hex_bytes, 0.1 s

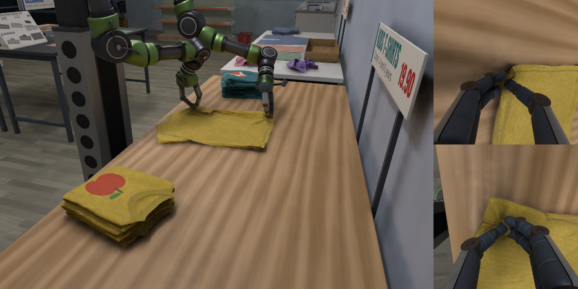R -98 465 1298, 18 98 9, 98 -17 -14, 0, tips 0 -5 145, 12 6 147, -12 5 147. L 207 469 1209, 9 94 -34, -31 -30 -90, 0, tips 0 5 145, 12 -7 147, -12 -7 147. Base. Camera 504, 0 45 89, 100 0 0

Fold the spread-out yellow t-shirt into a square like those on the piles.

7EA8207837A382B7FBFFF8008008008008008008008008008078417D48AF81B81BFFF800800800800800800800800800800800800
